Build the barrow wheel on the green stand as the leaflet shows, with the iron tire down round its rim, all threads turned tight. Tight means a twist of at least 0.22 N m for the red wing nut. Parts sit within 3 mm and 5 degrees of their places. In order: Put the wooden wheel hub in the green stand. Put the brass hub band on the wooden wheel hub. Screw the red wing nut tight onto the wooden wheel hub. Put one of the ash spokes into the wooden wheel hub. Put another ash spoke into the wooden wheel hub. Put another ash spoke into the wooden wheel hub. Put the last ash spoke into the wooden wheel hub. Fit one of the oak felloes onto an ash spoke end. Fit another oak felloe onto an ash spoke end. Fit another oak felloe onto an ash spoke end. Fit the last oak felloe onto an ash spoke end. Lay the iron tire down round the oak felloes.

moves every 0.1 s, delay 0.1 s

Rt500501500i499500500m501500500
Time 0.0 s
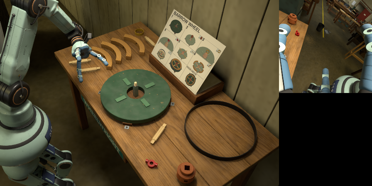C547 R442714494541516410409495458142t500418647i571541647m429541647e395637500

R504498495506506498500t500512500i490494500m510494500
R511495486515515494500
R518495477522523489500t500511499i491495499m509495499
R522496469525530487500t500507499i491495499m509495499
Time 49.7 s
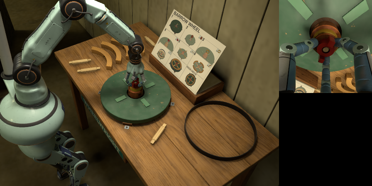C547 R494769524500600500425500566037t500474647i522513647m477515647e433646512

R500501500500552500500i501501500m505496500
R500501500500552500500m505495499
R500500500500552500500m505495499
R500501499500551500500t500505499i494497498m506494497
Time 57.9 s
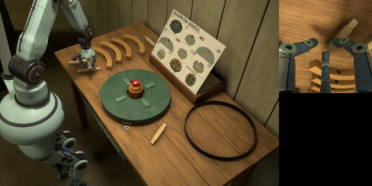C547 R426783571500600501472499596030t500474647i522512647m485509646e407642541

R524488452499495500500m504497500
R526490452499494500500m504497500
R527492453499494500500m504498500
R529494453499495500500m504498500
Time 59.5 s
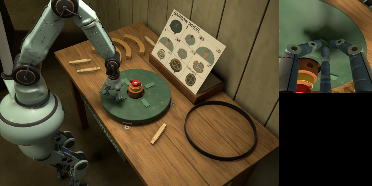C547 R468780509500600500446500584009t500482647i514508647m497502646e427640506

Rt500505500i496497500
Rt500505500i496497500
Rt500503500i497498500m498501500
R500493500500501498500t500489500i510506500m483510500
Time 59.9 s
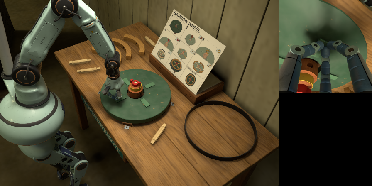C547 R468780509500600500446500584003t500488647i510506647m496502647e427640506

R499482500500502495500t500480499i520512499m473515500
R496479510501502493500t500480499m476514500
R494483528502503492500t500486500
R490488544504503492500
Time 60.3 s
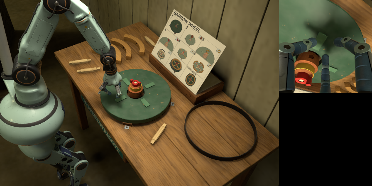C547 R467773512509600501449504586045t500469646i526515646m473515647e420635506

R485493553506504492500
R480497556508504492500
R476499557511504492500
R473500555512504494500
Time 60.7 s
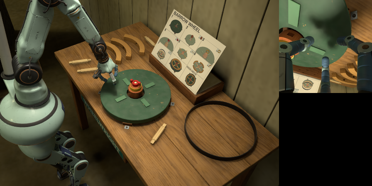C547 R459770539523597511455500589054t500465647i530517646m470518647e410632514

R470501554512505497500
R466502554509505502500
R462502552506504508500
R460503549502504511500
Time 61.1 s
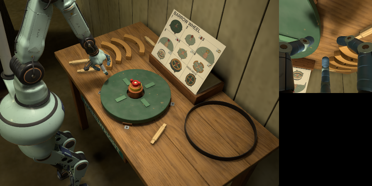C547 R446772561522595522462488592054t500465647i530517646m470518647e406633522

R459504546498504512500
R459505542494505512500
R461509534491507512500
R467513526489508511500
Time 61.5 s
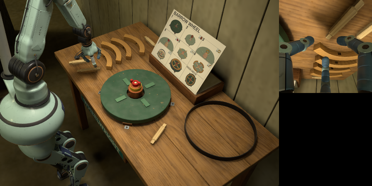C547 R428775578507599513472489595054t500465647i530517646m470518647e403636533

R477514517489508507500
R486512510491507504500
R494507504495504502500
hold
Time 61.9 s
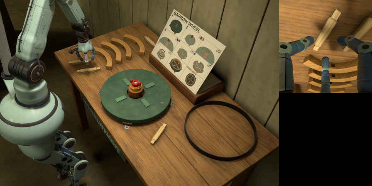C547 R421779583501600500482501598054t500465647i530517646m470518647e403641542

hold
hold
R501514501
R501527501500499501500
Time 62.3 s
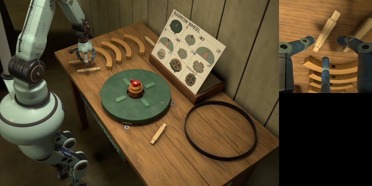C547 R421782583501600500482500598054t500465647i530517646m470518647e404643544

R501529501
R500524501
R499522500
R500519500
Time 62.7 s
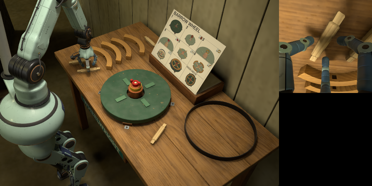C547 R421793583500600500482500598054t500465647i530517646m470518647e408651551

R500511500
R500503500
hold
hold
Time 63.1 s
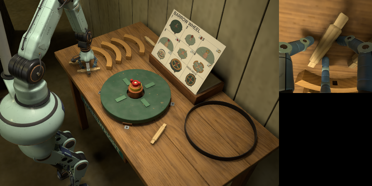C547 R421796583500600500482500598054t500465647i530517646m470518647e409653553

R500501500t500505500i496498500m504497500
hold
Rt500505500i496498500m504497500
Rt500505500i496498500m504498500
Rt500505500i496498500m504498500
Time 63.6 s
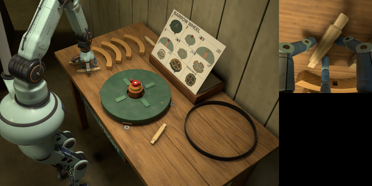C547 R421796583500600500482500598045t500470647i527516646m473515647e409653553

Rt500505500i496498500m504498500
Rt500505500i496498500m504498500
Rt500505500i496498500m504498500
Rt500500499i496497500m504497500
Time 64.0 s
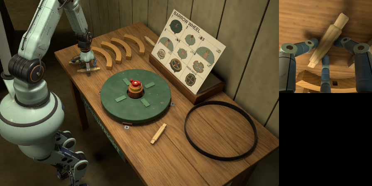C547 R421796583500600500482500598036t500475647i522514646m477513647e409653553

Rt500499499i501500500m505497500
Rm505496500
Rt500505499i498498499m502498499
R500499500t500509498i492495497m504496497
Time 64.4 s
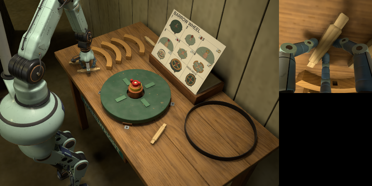C547 R421796583500600500482500598033t500474647i521513647m481512647e409653553

R500490500t500511497i490494496m506496496
R501480498500499500500t500508497i493494497m505495497
R504475489500497500500t500507498i499495499m503495498
R509474477500495500500t500506498i502495500m500495499
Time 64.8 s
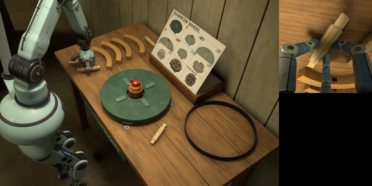C547 R422792583500600500481500598026t500476647i515512645m484512645e408650550

R515476465500494500500
R519480457500494500500i498497499m502496499
R522485453500494500500t500506498m502497499
R524488452499494500500m501497499
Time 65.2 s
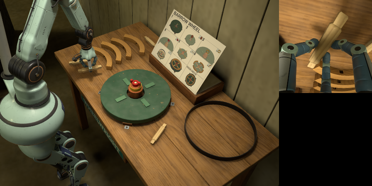C547 R427782568500600501473499596027t500476647i516511645m484512645e408640536

R525490453499495500500i499497499
R527492454499495500500
R529494453499494499500
R530495454499494499500
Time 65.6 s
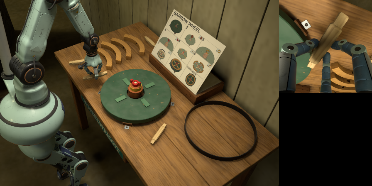C547 R438777547499600501465499594026t500476647i516512645m484512645e411635523

R532496455499494500500
R534497457499494500500
R535499458499494499500
R536501458499494499500
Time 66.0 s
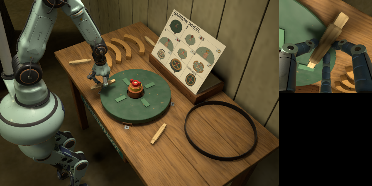C547 R452775528499600501456499590026t500476647i516512645m484512645e415634514

R533503463499495500500
R528506471499495500500
R519510481499495499500
R510513490499497499500
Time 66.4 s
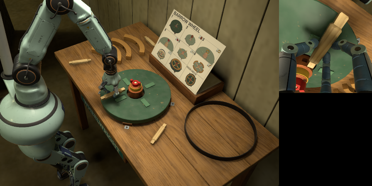C547 R466777510499600501448499585026t500476647i516512645m484512645e425639506

R504509496
hold
hold
hold
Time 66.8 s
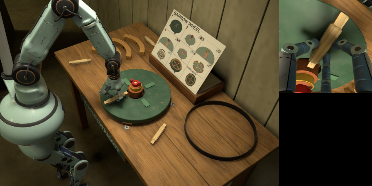C547 R468780509499600500446500584026t500476647i516512645m484512645e427640506

R502504503
R504508505500499500500
R505508505
R505506504
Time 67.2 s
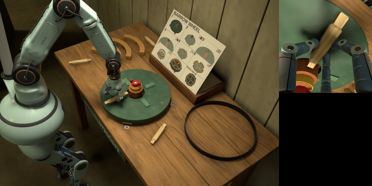C547 R469781510500600500446500584026t500476647i516512645m484512645e429641507

R505503504
R506501504
R508501505
R508501506
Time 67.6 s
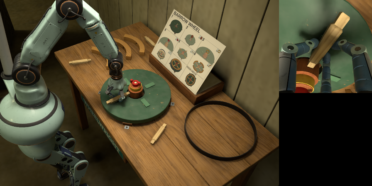C547 R471783512500600500446500584026t500476647i516512645m485512645e431643508

R509501506
R509501505
R505501503
hold
